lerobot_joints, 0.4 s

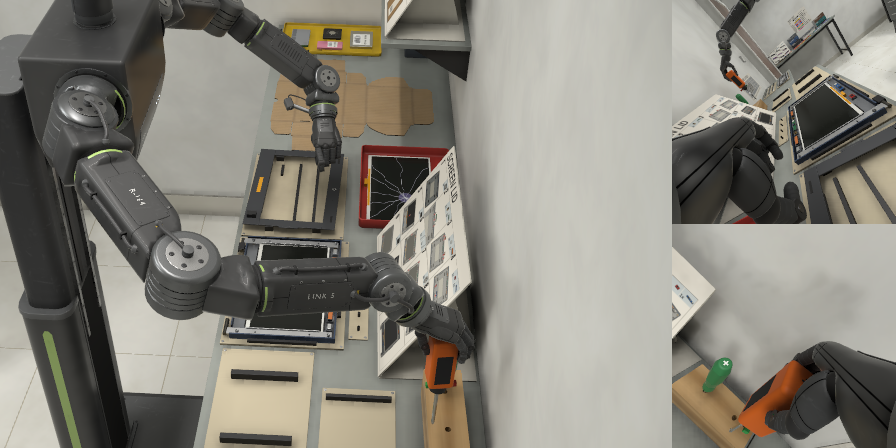R joints 68 54 -81 75 71 -40 19, 638 -333 270, 2 6 -100, 99 13 3, 36, tips 11 20 104, 18 69 107, 1 69 106, -11 70 102, -23 68 92. L joints 33 63 -68 68 141 -59 -112, 407 341 121, 1 -26 -97, -18 95 -26, 17, tips 14 -19 90, 14 -61 92, 6 -36 63, -8 -34 55, -18 -33 50. Torso joints 925. Base. Camera 497 -1325 1340, -2 77 -64, 100 5 2
{"right_j1.pos": 68.2, "right_j2.pos": 54.2, "right_j3.pos": -81.0, "right_j4.pos": 75.0, "right_j5.pos": 70.9, "right_j6.pos": -39.9, "right_j7.pos": 19.1, "right_grip.pos": 45, "right_thumb_x.pos": 10.7, "right_thumb_y.pos": 20.0, "right_thumb_z.pos": 104.3, "right_index_x.pos": 17.5, "right_index_y.pos": 69.0, "right_index_z.pos": 106.7, "right_middle_x.pos": 1.3, "right_middle_y.pos": 68.6, "right_middle_z.pos": 106.5, "right_ring_x.pos": -11.1, "right_ring_y.pos": 69.5, "right_ring_z.pos": 101.9, "right_little_x.pos": -23.5, "right_little_y.pos": 67.9, "right_little_z.pos": 91.8, "left_j1.pos": 32.5, "left_j2.pos": 63.0, "left_j3.pos": -68.0, "left_j4.pos": 68.5, "left_j5.pos": 140.5, "left_j6.pos": -59.2, "left_j7.pos": -112.3, "left_grip.pos": 22, "left_thumb_x.pos": 14.1, "left_thumb_y.pos": -18.7, "left_thumb_z.pos": 90.4, "left_index_x.pos": 14.0, "left_index_y.pos": -60.9, "left_index_z.pos": 91.5, "left_middle_x.pos": 5.6, "left_middle_y.pos": -36.5, "left_middle_z.pos": 62.9, "left_ring_x.pos": -8.0, "left_ring_y.pos": -33.6, "left_ring_z.pos": 55.2, "left_little_x.pos": -17.9, "left_little_y.pos": -32.7, "left_little_z.pos": 49.9, "t1.pos": 925.5, "forward.pos": 0.0, "left.pos": 0.0, "turn_left.pos": 0.0}

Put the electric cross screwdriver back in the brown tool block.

{"right_j1.pos": 70.3, "right_j2.pos": 49.4, "right_j3.pos": -82.3, "right_j4.pos": 67.6, "right_j5.pos": 71.7, "right_j6.pos": -39.6, "right_j7.pos": 18.3, "right_grip.pos": 26, "right_thumb_x.pos": 12.5, "right_thumb_y.pos": 53.0, "right_thumb_z.pos": 90.3, "right_index_x.pos": 17.9, "right_index_y.pos": 60.5, "right_index_z.pos": 107.0, "right_middle_x.pos": 2.1, "right_middle_y.pos": 50.8, "right_middle_z.pos": 101.5, "right_ring_x.pos": -10.6, "right_ring_y.pos": 63.7, "right_ring_z.pos": 101.1, "right_little_x.pos": -23.4, "right_little_y.pos": 68.0, "right_little_z.pos": 91.8, "left_j1.pos": 32.4, "left_j2.pos": 63.1, "left_j3.pos": -67.9, "left_j4.pos": 68.7, "left_j5.pos": 140.6, "left_j6.pos": -59.2, "left_j7.pos": -112.3, "left_grip.pos": 22, "left_thumb_x.pos": 14.3, "left_thumb_y.pos": -18.8, "left_thumb_z.pos": 90.3, "left_index_x.pos": 14.1, "left_index_y.pos": -60.9, "left_index_z.pos": 91.5, "left_middle_x.pos": 5.6, "left_middle_y.pos": -36.5, "left_middle_z.pos": 63.0, "left_ring_x.pos": -8.0, "left_ring_y.pos": -33.8, "left_ring_z.pos": 55.1, "left_little_x.pos": -17.8, "left_little_y.pos": -32.8, "left_little_z.pos": 50.4, "t1.pos": 925.3, "forward.pos": 0.0, "left.pos": 0.0, "turn_left.pos": 0.0}
